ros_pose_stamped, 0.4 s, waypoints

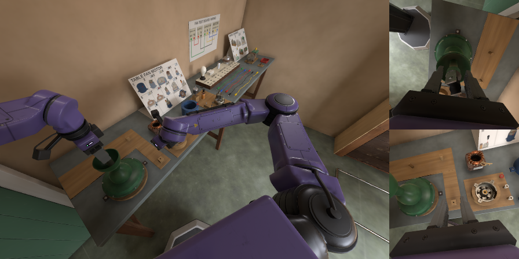R 493 -30 967, 52 26 -82, 46 -89 0, 30. L 480 176 1021, 0 1 -100, 88 48 1, 50. Base. Camera 122 -32 1432, 60 -27 -75, -41 -91 0
right_pose: {position: {x: 0.4926, y: -0.0300, z: 0.9667}, orientation: {x: -0.926, y: -0.225, z: -0.295, w: 0.070}}
right_gripper: {position: 0.0302}
left_pose: {position: {x: 0.4796, y: 0.1760, z: 1.0213}, orientation: {x: -0.511, y: -0.860, z: -0.005, w: 0.002}}
left_gripper: {position: 0.0503}
base: {forward: 0.0000, left: 0.0000, turn_left: 0.000}

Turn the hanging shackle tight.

right_pose: {position: {x: 0.4925, y: -0.0299, z: 0.9668}, orientation: {x: -0.926, y: -0.225, z: -0.295, w: 0.070}}
left_pose: {position: {x: 0.4795, y: 0.1759, z: 1.0215}, orientation: {x: -0.512, y: -0.859, z: -0.005, w: 0.002}}
left_gripper: {position: 0.0103}
